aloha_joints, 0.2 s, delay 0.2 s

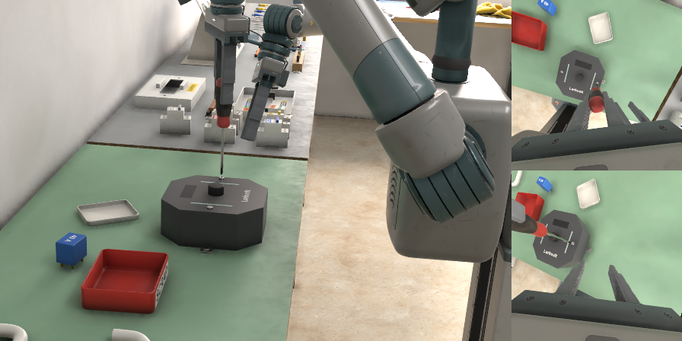R joints -40 102 58 138 -71 70 50, 419 -298 980, 22 34 -91, 18 -93 -31, 58. L joints 144 -11 -118 83 -28 72 94, 462 -175 1097, 0 0 -100, 44 -90 0, 28. Torso joints 589. Base. Camera 276 1380 1512, 7 -94 -34, -99 -9 5
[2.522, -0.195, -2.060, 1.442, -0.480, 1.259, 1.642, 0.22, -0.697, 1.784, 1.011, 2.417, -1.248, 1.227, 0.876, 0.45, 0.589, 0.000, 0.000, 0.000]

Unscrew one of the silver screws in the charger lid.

[2.334, -0.129, -1.812, 1.433, -0.765, 1.407, 0.786, 0.00, -0.697, 1.781, 1.011, 2.418, -1.248, 1.228, 0.875, 0.45, 0.589, 0.000, 0.000, 0.000]
